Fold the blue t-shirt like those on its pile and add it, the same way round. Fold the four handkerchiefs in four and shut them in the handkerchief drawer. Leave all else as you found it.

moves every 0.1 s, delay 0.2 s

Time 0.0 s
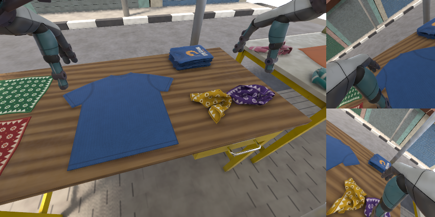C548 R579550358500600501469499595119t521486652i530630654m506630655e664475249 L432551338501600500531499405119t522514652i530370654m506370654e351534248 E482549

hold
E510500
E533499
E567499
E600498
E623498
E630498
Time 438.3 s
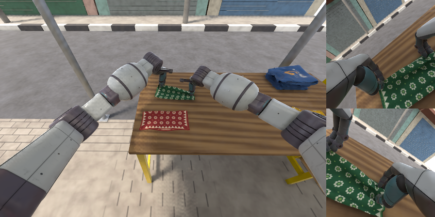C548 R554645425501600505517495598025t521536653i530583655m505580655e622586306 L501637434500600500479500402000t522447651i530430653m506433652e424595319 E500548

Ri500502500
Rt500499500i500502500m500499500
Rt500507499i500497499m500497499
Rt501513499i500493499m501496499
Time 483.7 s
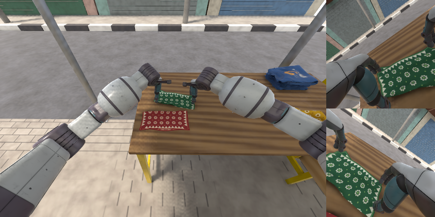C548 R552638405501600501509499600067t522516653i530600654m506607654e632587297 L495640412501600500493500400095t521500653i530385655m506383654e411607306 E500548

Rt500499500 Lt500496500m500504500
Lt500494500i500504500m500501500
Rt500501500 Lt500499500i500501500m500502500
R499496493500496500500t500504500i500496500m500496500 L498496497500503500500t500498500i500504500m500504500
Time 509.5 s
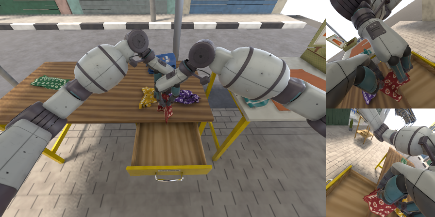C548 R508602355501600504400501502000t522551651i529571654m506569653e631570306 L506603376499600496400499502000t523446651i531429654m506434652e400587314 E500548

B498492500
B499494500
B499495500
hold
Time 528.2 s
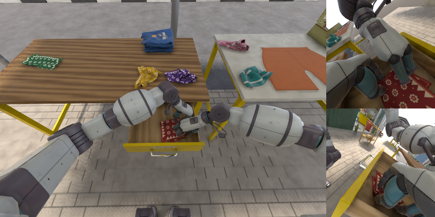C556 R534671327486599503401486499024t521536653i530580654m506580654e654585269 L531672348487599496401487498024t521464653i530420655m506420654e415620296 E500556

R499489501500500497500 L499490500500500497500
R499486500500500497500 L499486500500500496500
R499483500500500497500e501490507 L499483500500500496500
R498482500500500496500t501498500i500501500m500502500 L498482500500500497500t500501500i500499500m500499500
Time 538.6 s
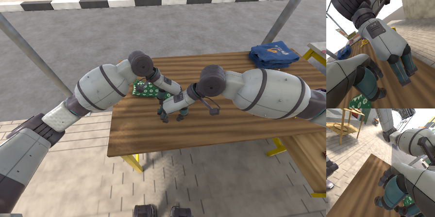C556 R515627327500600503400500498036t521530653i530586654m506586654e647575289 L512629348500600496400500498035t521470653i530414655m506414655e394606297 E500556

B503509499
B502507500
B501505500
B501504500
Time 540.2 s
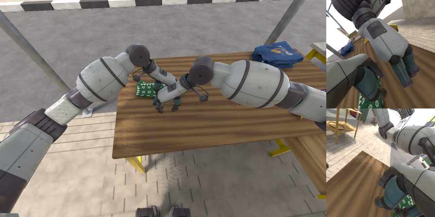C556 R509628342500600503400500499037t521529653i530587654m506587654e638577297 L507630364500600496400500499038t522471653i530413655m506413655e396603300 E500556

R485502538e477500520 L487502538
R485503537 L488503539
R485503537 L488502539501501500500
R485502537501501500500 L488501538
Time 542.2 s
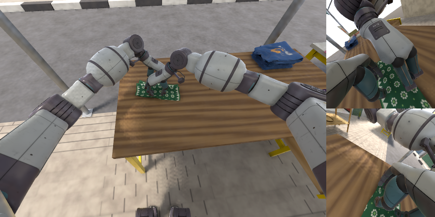C556 R496640376500600504400500504038t521529653i530587654m506587654e614582314 L496641398500600496400500503037t522471653i530413655m506413655e408597312 E500556

R500505501 L500505500
hold
hold
hold
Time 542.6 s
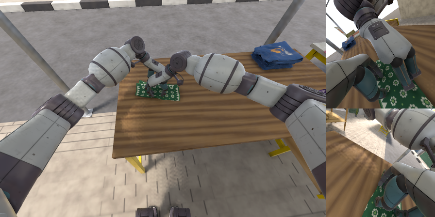C556 R496642377500600505400500507038t521529653i530587654m506587654e614584314 L496644398500600495400500507037t522471653i530413655m506413655e410598313 E500556

hold
R500502500 L500501500
R500503500 L500502500
R500503500 L500503500
R500503500 L500504500
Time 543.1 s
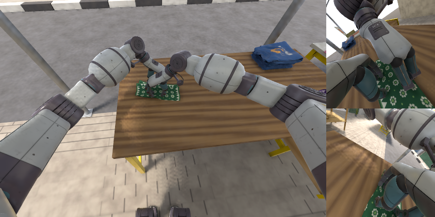C556 R496642377500600505400500507038t521529653i530587654m506587654e614584314 L496644398500600495400500507037t522471653i530413655m506413655e410598313 E500556

R500503500 L500504500
R500504500 L500504500
R499503501 L500503500
R499504500 L500504500
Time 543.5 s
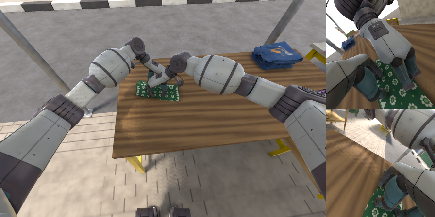C556 R496644377500600505400500507038t521529653i530587654m506587654e614584313 L496645398500600495400500507037t522471653i530413655m506413654e411598313 E500556

R500504500
Rt500501500
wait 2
Rt501501500i499500500 Lt499500500
hold
Ri499500501
hold
Rt501502500m500499500 Lt500498500i500502500m500501501
Rt500503500i500498500 Lt500497499m500501500
Rt501507499i501495499m500497500 Lt500491499i500506499m500502500
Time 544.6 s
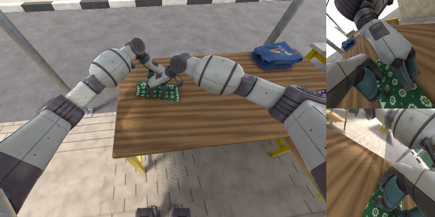C555 R495644378500600505400500507037t521529653i529586655m506587654e614585314 L496646398500600496400500506037t521471653i530414655m506413654e411599313 E500556

R501504501500500500500t501513497i500491498m500495499 L499504500500500499500t501484497i500510498m500505499
Rt502519495i500487496m500493498 L498504500t502479495i500514496m500507498
Rt502519495i500487497m500493498 Lt502479494i500514496m500508498
R501503500500500501500t501515495i500489497m500494498 L499503501t501485495i499511497m500507498
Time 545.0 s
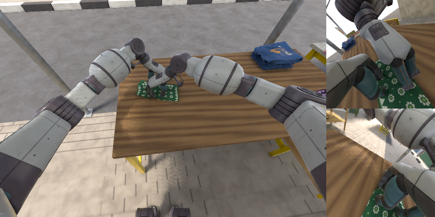C555 R496644378499600505400499506023t522538652i530580654m506583654e614585313 L496646398501600496400501507021t522460652i530421653m506417654e411599313 E500556

Rt501511497i500491498m500495499 L499503501500500499500
R501503500t500509497i500492498m500495499 Lt501493498i499508498m500504500
L499503500i500508498m500503500
R501504500500500501500t501510497i500491498m500495500 L499504501t501491497i500510497m500504500
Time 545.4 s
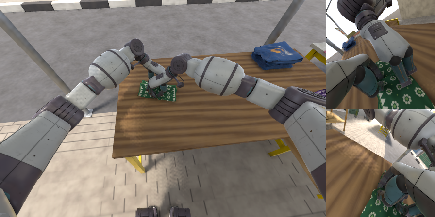C556 R496645377498600505400498506002t523551648i530572652m506576652e614586313 L496646398502600496400502507002t522448648i529428652m506425652e410599312 E500556

Rt501511496i500491497 L499505501499500499500t501490497m500504499
R502505500t501512496i500490497m501494499 Lt501489496i500511496m500504499
Rt501513495i499488496m501494498 Lt502487496i500512496m500504499
R502505500499500500500t501514495 L499504500500500500500i500513496m500504499
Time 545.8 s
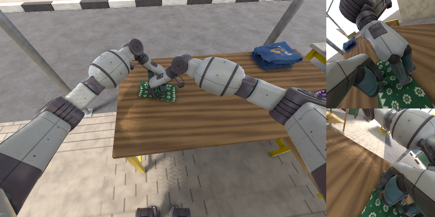C555 R496645378497600505400497507001t523551649i530571653m505574653e615586312 L496646398503600495400503507000t522448649i529428653m506427652e410600312 E500556

R502505500499500501500m500494498 Lt502486495
Rt501515495i500487496 L499505501500500499500i500515496m500505499
R502504501500500500500m500493498 L499505501t501485494i500515495
R502504501500500500500t501516494
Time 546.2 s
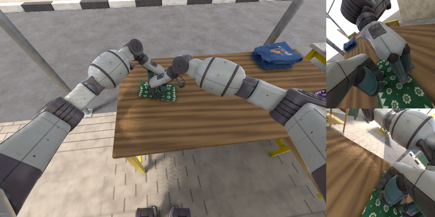C555 R496645378496600505400495506001t523551649i529571653m506574653e615586312 L495646398504600496400504507000t523448650i530428653m506429652e410600312 E500556

Ri500486495m500492498 Lt502483493i499515494m501505498
Rt501517493i500485494m501492497 L499505500
Rt501517494 L499504500
R501505500
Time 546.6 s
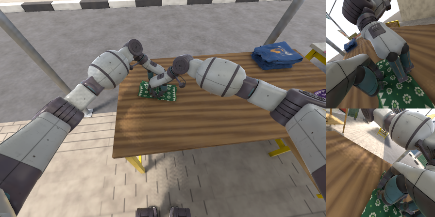C555 R496644378495600505400495506000t523551650i530571654m505573654e615587312 L495646398505600496400505507000t523448650i530429654m506430652e410600312 E500556

hold
R501505500t501518493
Ri499484494
hold
Rm500492497
Li499516494
L499504501
R501502501500500499500 L499502501
R501499501500500498500 L499499501500500502500i500516494
R500497501500500497500 L500496501500500503500
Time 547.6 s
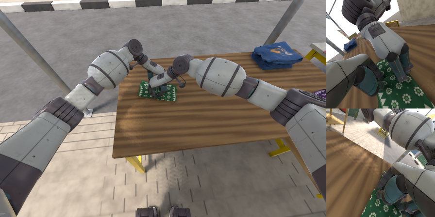C555 R496644378495600505400495506000t524551651i530571654m506572654e615587312 L495646398505600495400505507000t522448650i529429654m506431652e410600312 E500556

R499494500500500497500t501519493 L501494501500500503500
R499493500499500497500m500492497 L501493500500500502500m500504499
R500492500i500483494 L500492499500500502500
R500490500500500499500t501519492 L500490499
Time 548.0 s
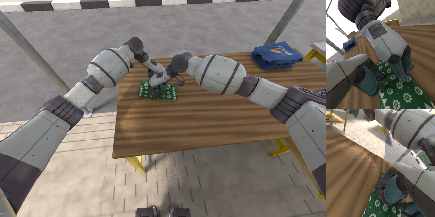C556 R496643377499600505400499506000t524551651i530571654m506571654e615585312 L495644398501600495400502507000t522448650i529429654m506431652e410599312 E500556

R500487500i499482493m501492496 L500488500t502482493i500516494
R500486500t501520492 L500487500
R500487500 L500486500m500504498
R500487500t501520492 L500486500t502482493i499517494
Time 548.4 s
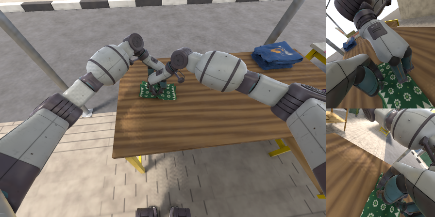C556 R496638377500600505400500506000t524551651i530571655m506571654e615583314 L495639398500600496400500507000t522448650i530429654m506432652e409597313 E500556

R500486500i500482493 L500486500
R500486500 L500487500
R500487500 L500488500t502481492m500505498
R500492500 L500492500i500517493
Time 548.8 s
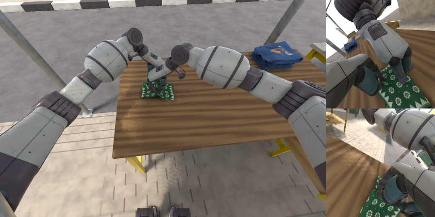C556 R496632377500600505400500506000t524551651i530571655m506571654e615581315 L495634398500600496400500507000t522448651i529430655m506432652e409595314 E500556

R500497500
hold
Li499517493
hold
hold
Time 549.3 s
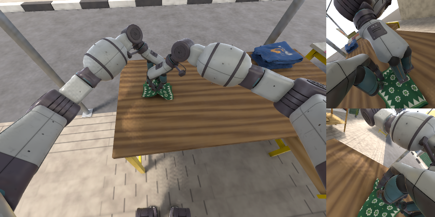C556 R496629377500600505400500506000t524551651i530571655m506571654e616579315 L495631398500600495400500507000t522448651i531430654m506433652e408594315 E500556

hold
R500492500 L500492500
R500484500e502489504 L500483500
R500479500 L500478501
R500479500 L500480500
R500479500 L500481500
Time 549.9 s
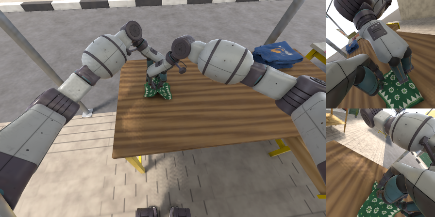C556 R496625377500600505400500506000t524551651i530571655m506571654e616577316 L495626398500600496400500507000t522448651i531430654m506433652e408593315 E500556

R500479501 L500480500
R500480500499500499500 L500480500
R500480500 L501480500e498489505
R499480500 L500480500
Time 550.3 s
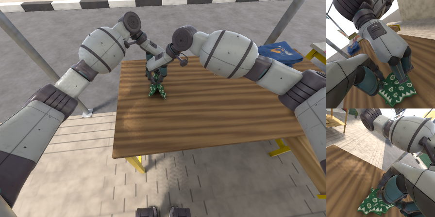C556 R496616377500600505400500506000t524551651i530571655m506571654e616573317 L495618398500600495400500507000t522448651i531430654m506433652e408589317 E500556

R500481500 L500480500
R500481500 L500481500
R500481500 L500482500
R500481500 L500481500
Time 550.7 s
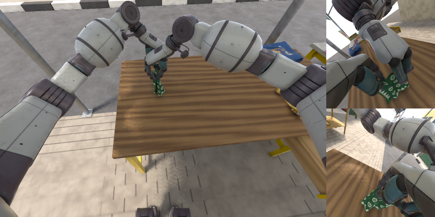C556 R496608377501600504400501506000t524551651i530571655m506571654e616569319 L495609398500600496400500507000t522448651i531430654m506433652e407585319 E500556

R500482500e501489503 L500482500
R500489501 L500488500
R500496500
hold
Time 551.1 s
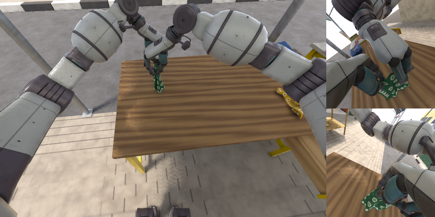C556 R496600377501600504400501506000t524551651i530571655m506571654e616566320 L495602398500600496400500507000t522448651i531430654m506433652e407582321 E500556

hold
hold
L500500500500499501500
R500500500
